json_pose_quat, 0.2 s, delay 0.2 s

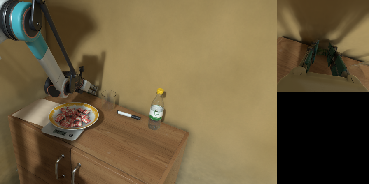R 848 -441 52, 63 -50 -59, -62 -78 0, 36. Camera -305 -297 659, 83 -32 -46, -30 -95 12
{"arm": {"position": [0.848, -0.441, 0.052], "rotation": [0.147, 0.842, -0.294, 0.428], "gripper": 0.036}}

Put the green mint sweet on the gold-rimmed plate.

{"arm": {"position": [0.794, -0.421, 0.109], "rotation": [0.156, 0.831, -0.382, 0.373], "gripper": 0.018}}
